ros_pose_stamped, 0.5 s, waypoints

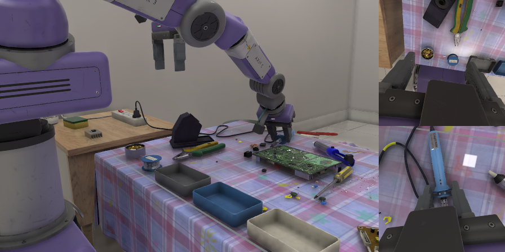R 713 -100 26, 55 22 -81, 36 -93 0, 35. L 425 64 253, 0 0 -100, 0 -100 0, 94. Camera -79 -738 317, 56 79 -25, 81 -58 -4
right_pose: {position: {x: 0.7127, y: -0.0995, z: 0.0257}, orientation: {x: -0.934, y: -0.176, z: -0.306, w: 0.058}}
right_gripper: {position: 0.0351}
left_pose: {position: {x: 0.4246, y: 0.0641, z: 0.2527}, orientation: {x: -1.000, y: 0.000, z: 0.000, w: 0.000}}
left_gripper: {position: 0.0940}

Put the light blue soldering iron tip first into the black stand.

right_pose: {position: {x: 0.6967, y: -0.0972, z: 0.0638}, orientation: {x: -0.928, y: -0.165, z: -0.330, w: 0.054}}
right_gripper: {position: 0.0240}
left_pose: {position: {x: 0.4695, y: 0.0713, z: 0.2610}, orientation: {x: -0.998, y: 0.012, z: -0.047, w: -0.029}}
left_gripper: {position: 0.0540}
